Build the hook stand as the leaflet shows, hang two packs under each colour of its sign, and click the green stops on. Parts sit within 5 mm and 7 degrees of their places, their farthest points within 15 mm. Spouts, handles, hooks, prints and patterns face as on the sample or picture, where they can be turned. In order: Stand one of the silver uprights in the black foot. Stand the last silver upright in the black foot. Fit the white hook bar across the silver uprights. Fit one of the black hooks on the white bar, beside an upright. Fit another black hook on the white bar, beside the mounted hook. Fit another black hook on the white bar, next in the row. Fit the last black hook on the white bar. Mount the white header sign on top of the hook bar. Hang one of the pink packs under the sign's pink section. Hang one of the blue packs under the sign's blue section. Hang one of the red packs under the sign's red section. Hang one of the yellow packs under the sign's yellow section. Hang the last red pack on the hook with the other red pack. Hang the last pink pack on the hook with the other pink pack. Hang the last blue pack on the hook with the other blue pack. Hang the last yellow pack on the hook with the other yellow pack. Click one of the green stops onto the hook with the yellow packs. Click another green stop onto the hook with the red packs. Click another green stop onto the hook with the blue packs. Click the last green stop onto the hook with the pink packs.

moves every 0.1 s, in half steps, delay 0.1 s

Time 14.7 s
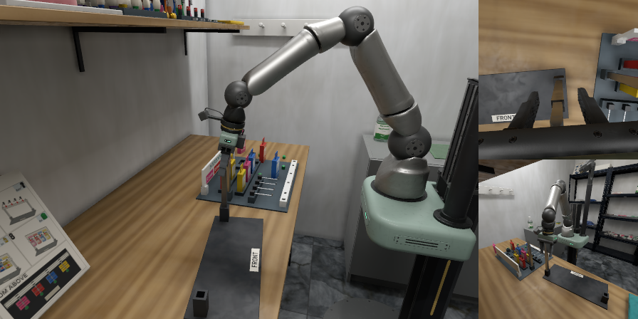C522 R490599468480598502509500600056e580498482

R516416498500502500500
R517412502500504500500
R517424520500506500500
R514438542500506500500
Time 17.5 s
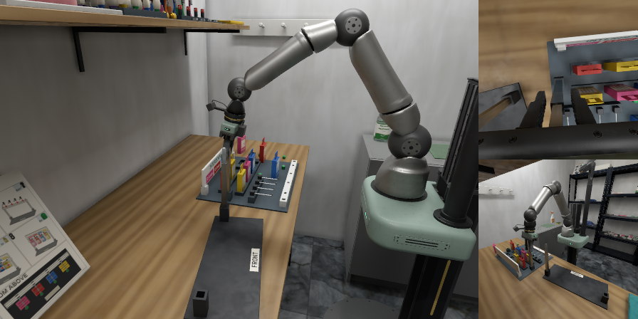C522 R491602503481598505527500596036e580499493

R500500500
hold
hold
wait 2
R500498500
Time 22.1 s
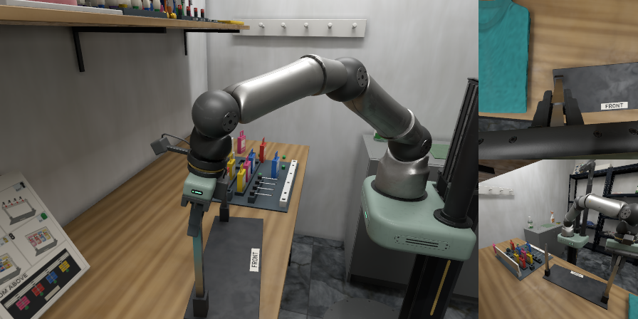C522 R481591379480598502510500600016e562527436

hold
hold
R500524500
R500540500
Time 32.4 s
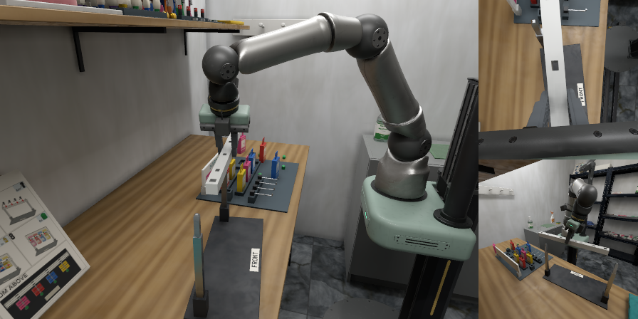C522 R494574434504595530599499487024e576504451

R465514449
R480510470499498502500
R491504488
R497500497500498500500
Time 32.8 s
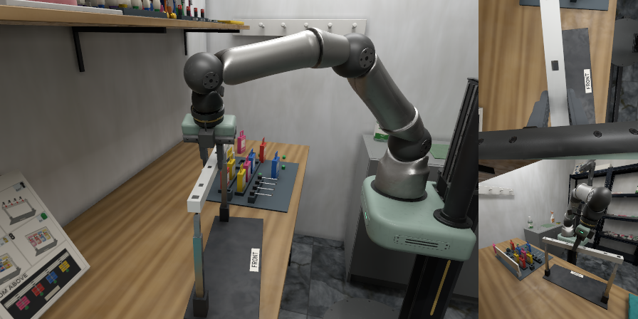C522 R487577424503596529599500490024e567514444

R500500500
hold
hold
R500504500
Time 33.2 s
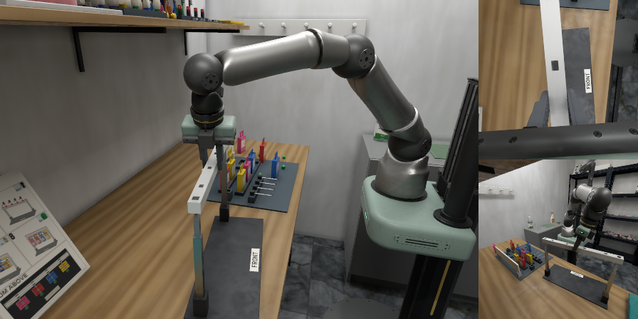C522 R487577424503596529600500490024e567515444

R501512498
R503516497
R502520500
R500528502
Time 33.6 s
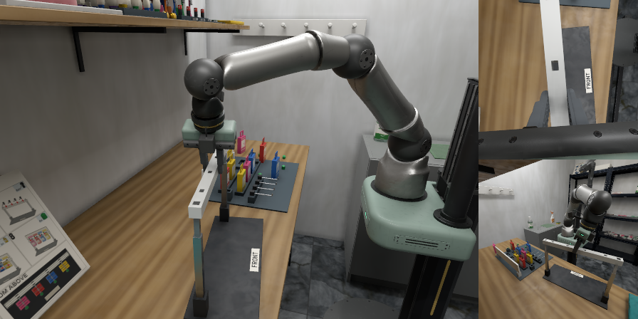C522 R487579423503596529600500490024e567515444

R500538500
R502542500
R500540500
R500530500
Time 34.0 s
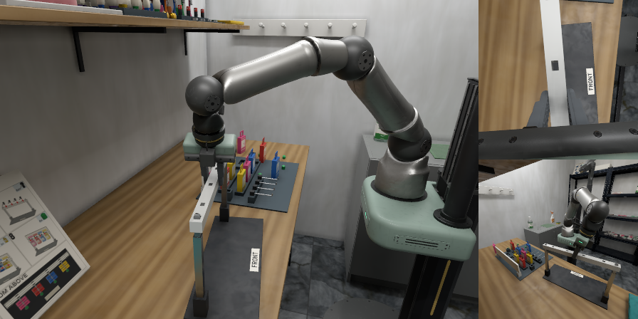C522 R487587424503596529600500490024e567516443

R500518500
hold
hold
R500504500500500498517
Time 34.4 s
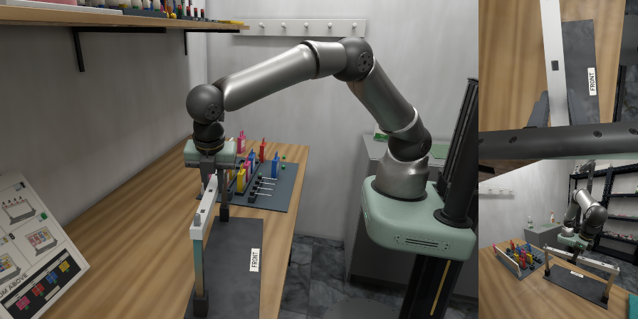C522 R487591424503596529600500490024e566516443

hold
R500502500500500500500
hold
R500498500
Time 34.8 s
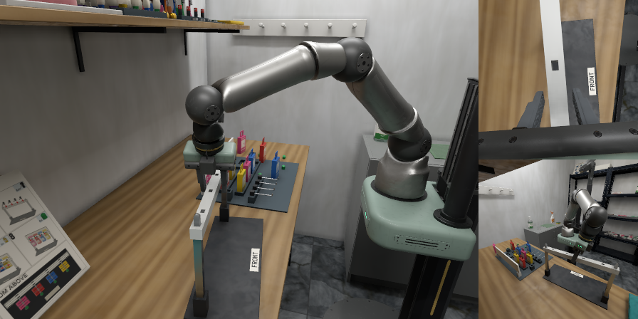C522 R487592424503596529600500490041e566517443

R499488496
R501476494
R501468494500494498500
R504464499500486498500
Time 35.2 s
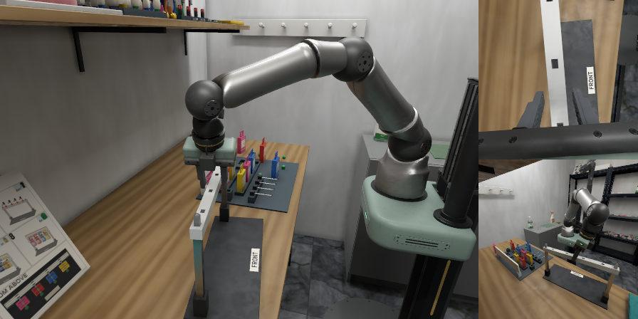C522 R487589423503596529600500490041e566516443

R510466514497474497500
R520470532496464493500
R531476558496456491500
R542484578494452491500
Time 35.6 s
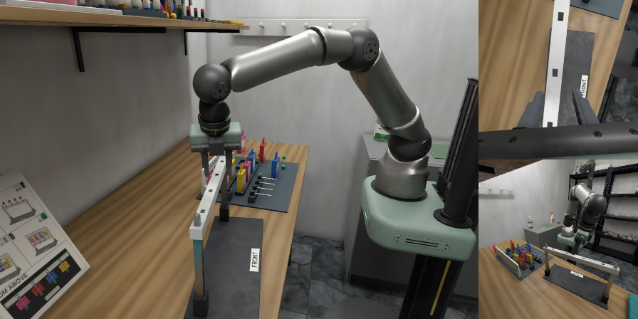C522 R489582426501596528600496509041e570511447

R549492589492452492500
R547504591492452492495
R545516590492452492500
R543526592492452492500
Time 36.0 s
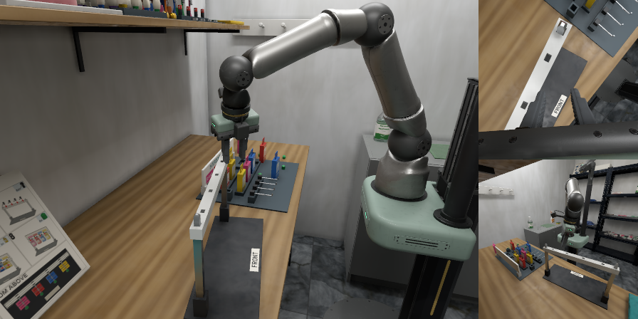C522 R500581447497598522587492549036e582497460

R538536589490454492500
R534544588490458494500
R530550587492464494500
R527554586492468494500
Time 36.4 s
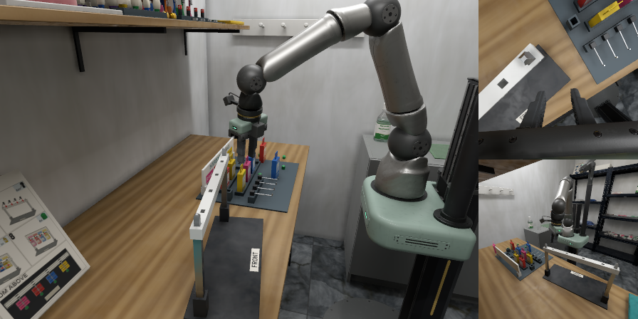C522 R508590467496599514566492575036e590492471

R523558585493472496500
R521560585493476496500
R519560584493478496500e482512546
R517562584495478497500e479514548
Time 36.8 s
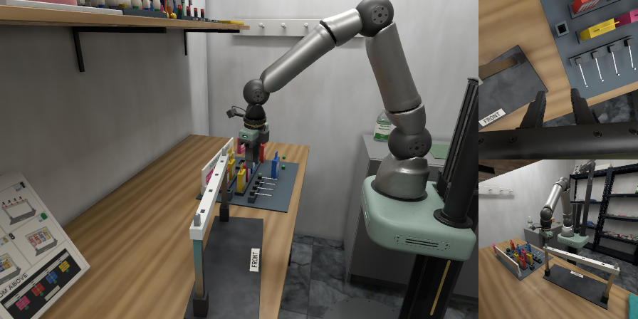C522 R513601483497600508551495586036e589492479

R516564583495478497500
R515566579493480498500
R513566571493482498500
R512560559496484499500
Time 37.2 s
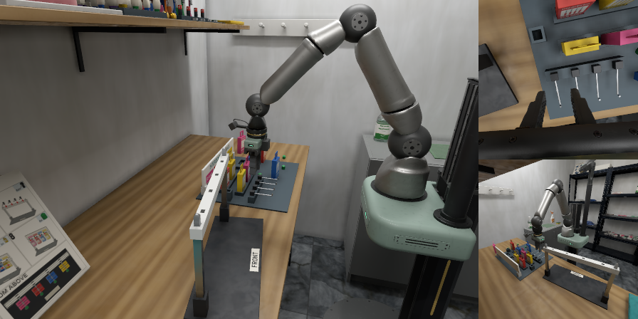C522 R517617504499600502534498594036e584496491

R508546539498488499500
R503530522498494499500
R500514508
R500504502
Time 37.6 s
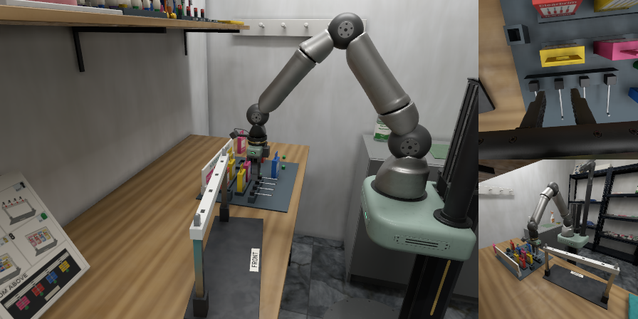C522 R518626511500600499527500596036e579501498

hold
hold
R498510500
R498522500
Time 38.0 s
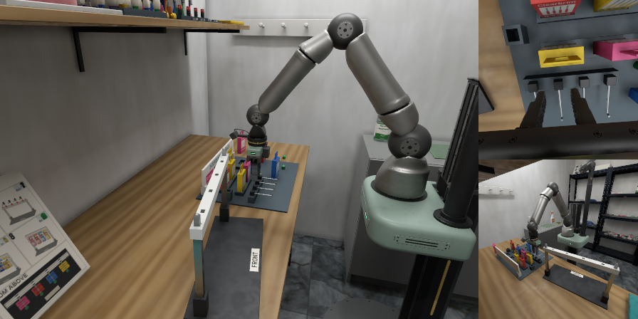C522 R518626511500600500527500596036e578501499

R497536503502500500500
R499546502
R498540500
R500526500
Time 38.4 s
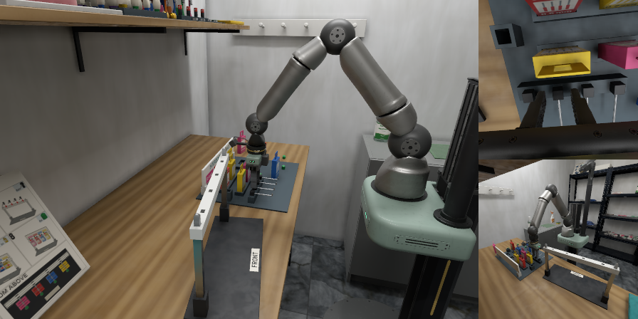C522 R518635511500600500527499596036e574505500

R500512500
hold
hold
R500500500500500500464
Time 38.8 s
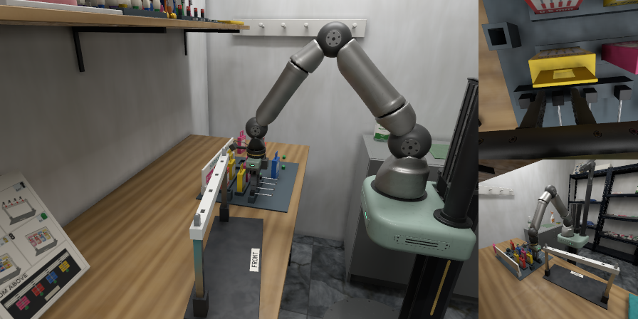C522 R518637512500600500527499596036e572507500

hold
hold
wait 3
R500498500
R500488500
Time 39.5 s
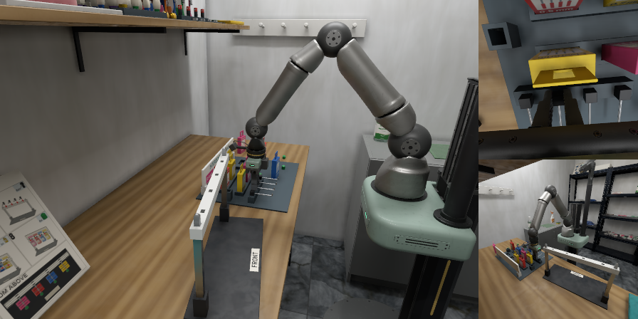C522 R518637512500600500527499596015e572507500

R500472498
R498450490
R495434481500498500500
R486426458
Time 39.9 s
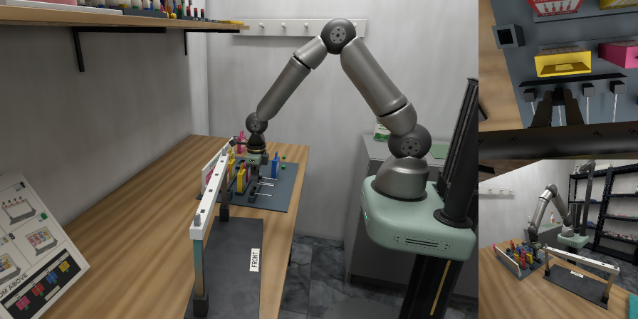C522 R517631511500600500527499596017e575504499

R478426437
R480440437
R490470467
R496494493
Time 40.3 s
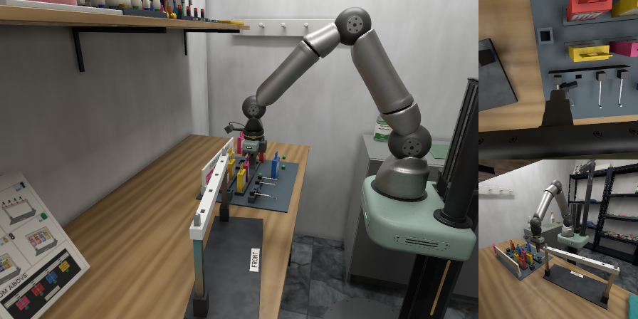C522 R514616499500600501526499596000e582498491

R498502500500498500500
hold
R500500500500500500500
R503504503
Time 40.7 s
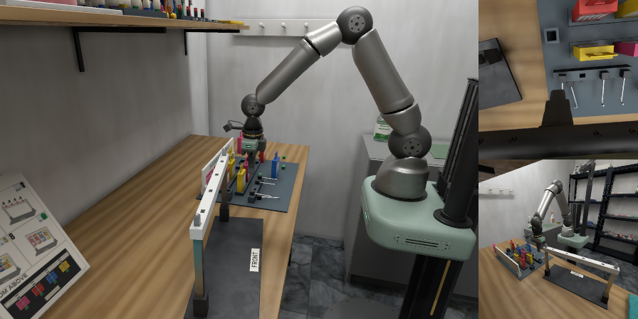C522 R513615498500600501525499597000e582497491

R507512504
R519526510
R531540517
R534550522
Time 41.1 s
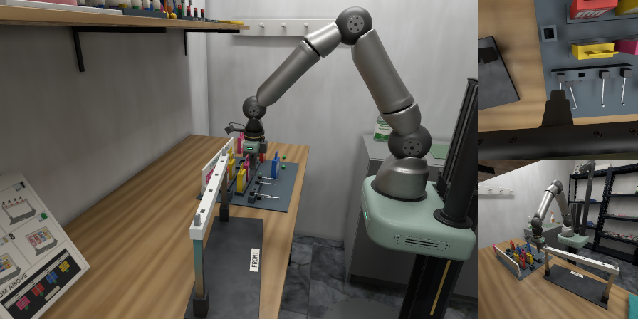C522 R515617499500600501526499597000e581498492

R531556519
R522548513
R512532507
R505518503
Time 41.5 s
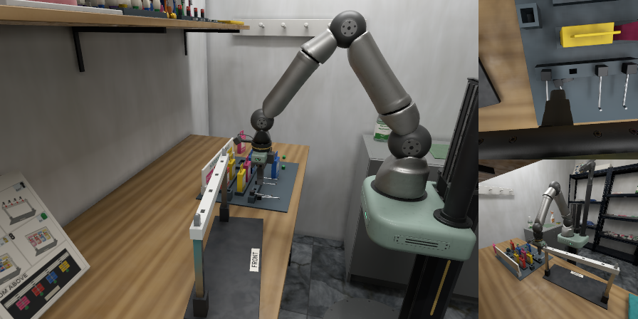C522 R522628503500600501526499597000e578500495

R502506500
hold
hold
R500502500
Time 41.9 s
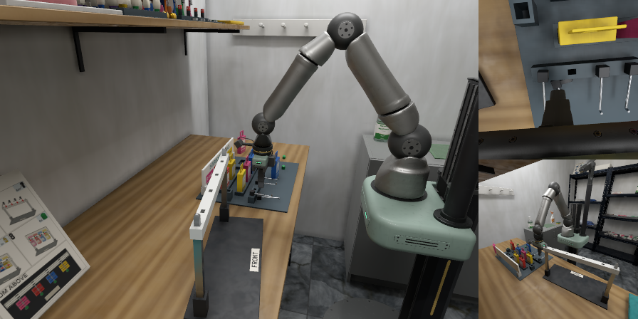C522 R522631504500600501526499597000e577501495

R500512500
R500522500498502500500
R498532500
R500538502
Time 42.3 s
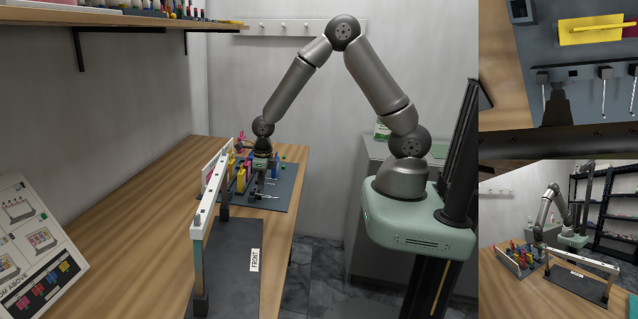C522 R522635504500600500527500596000e576502496

R500532500
R502520500
R509508504
R518508508
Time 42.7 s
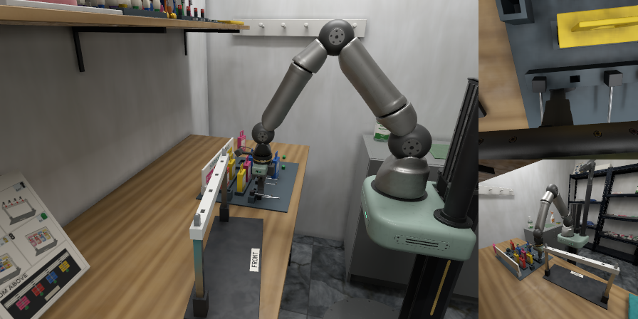C522 R522640504499600500526500596000e572506497

R532508513
R534508512
R533508510
R531506511
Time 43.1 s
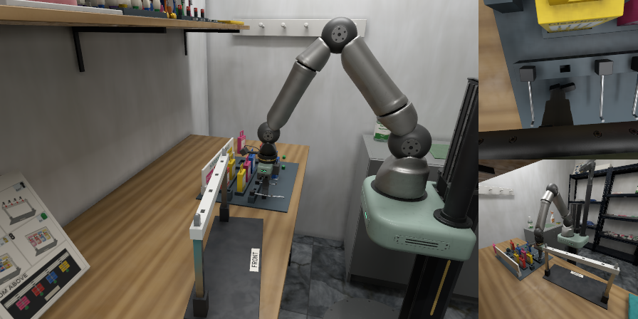C522 R527640506499600500526500596000e574504498

R520502507
R509494504
R502480501
R500470500
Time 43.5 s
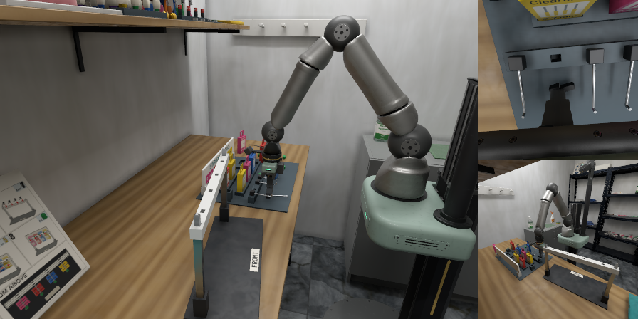C522 R531639507500600500527500596000e576503499

R500474500
R500482500
hold
R500498500
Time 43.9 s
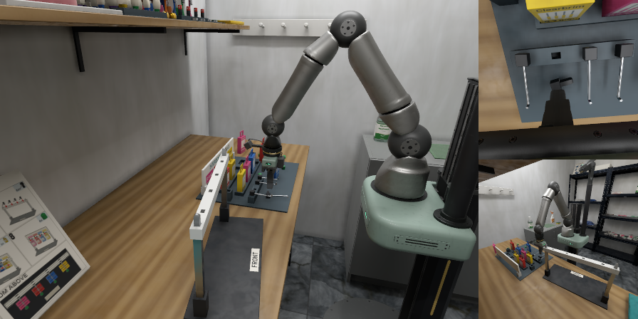C522 R531634507500600500527500596000e580500497

hold
hold
R499498496502504500500
R498498492504508499500
R499494486506516501500
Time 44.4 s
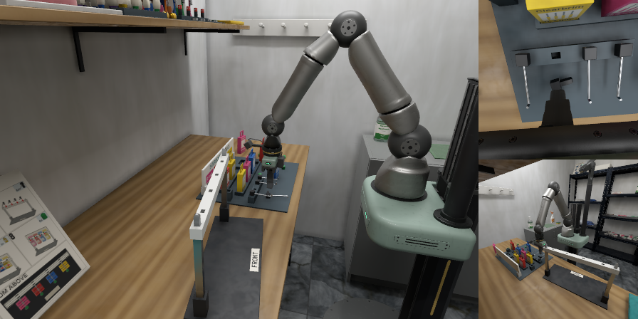C522 R531633507500600500528500596000e580500497

R498490482510526500500
R497484478514534499500
R499480478516540500500
R500482484519544502500
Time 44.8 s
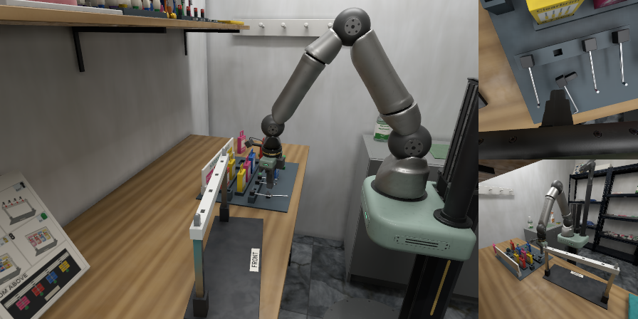C522 R530632504501600506541494591000e580498488

R499486488519546503500
R499490494520548505500
R500494500521548509536
R500498500522546513500
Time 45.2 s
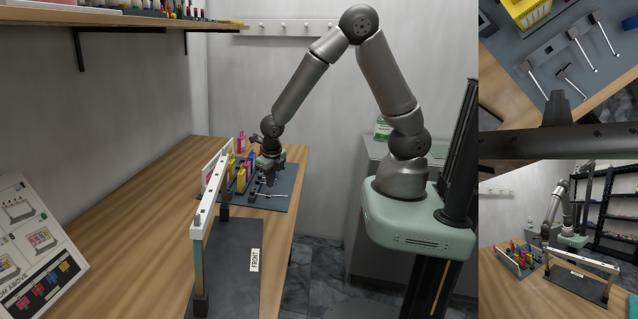C522 R530628500504598521573483567000e580497475

R500500500522544513500
R500502498520544516500
R497504497521544519500
R497506497519542520500
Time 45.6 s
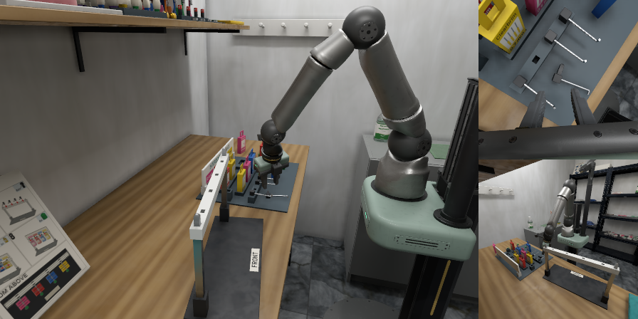C522 R530628500503594535592484535036e578500462

R498510499517538520500
R499512504515532519500
R499514506514524515500
R499512506509516510500
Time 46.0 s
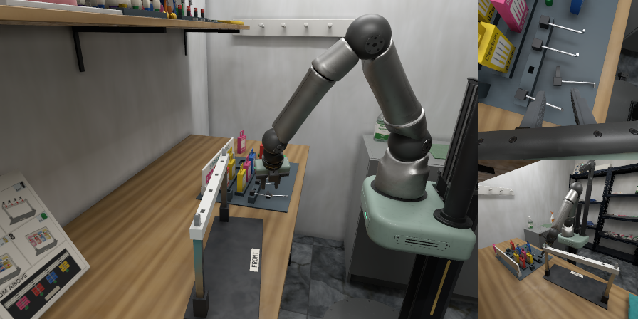C522 R530630500501589546600496506036e577505448

R499508504505510505500
hold
hold
R500500500500500500500
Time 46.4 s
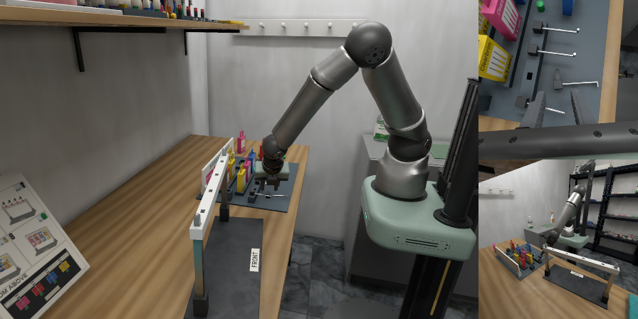C522 R529632501501586550600501497036e575508443

hold
R500502500
R501508504502502500500
R502518508504504501500
R501530514504502501500
